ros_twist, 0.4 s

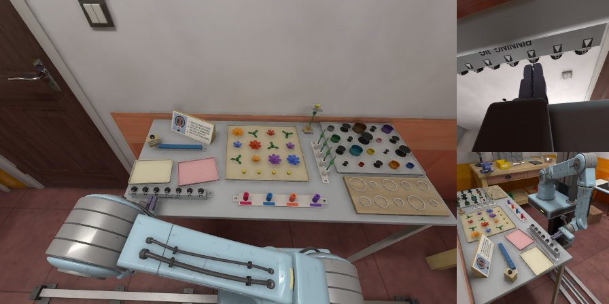R 327 453 51, 98 -3 -17, 3 100 1, 2. Base. Camera 16 186 698, 63 1 -77, 2 -100 0

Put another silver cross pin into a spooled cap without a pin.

twist: {linear: {x: 0.012, y: -0.001, z: 0.000}, angular: {x: 0.00, y: 0.00, z: 0.00}}
gripper: {position: 0.000}
cmd_vel: {linear: {x: 0.000, y: 0.000}, angular: {z: 0.000}}
